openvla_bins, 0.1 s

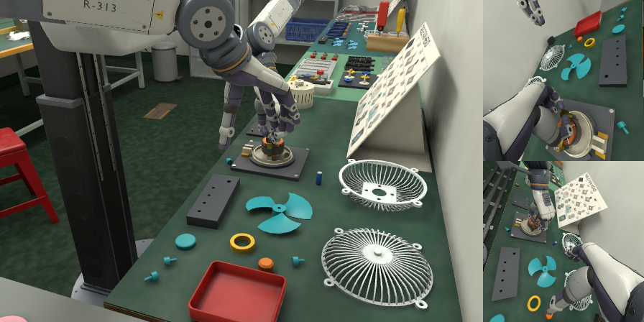R 18 -47 642, 0 88 47, 74 -31 59, 96, tips 15 -12 123, 21 106 124, 4 106 125, -13 107 122, -28 104 102. L 65 -47 897, 3 87 49, -42 -44 79, 5, tips 19 -32 107, 18 -60 108, 7 -44 74, -10 -41 65, -21 -39 59. Base. Camera 459, 0 -88 -48

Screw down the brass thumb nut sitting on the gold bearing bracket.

128 128 128 128 128 128 255 128 128 128 128 128 128 128 128 128 128 128 128 128 128 128 128 128 128 128 128 128 0 127 127 127 128 128 128 128 128 128 128 128 128 128 128 128 128 128 128
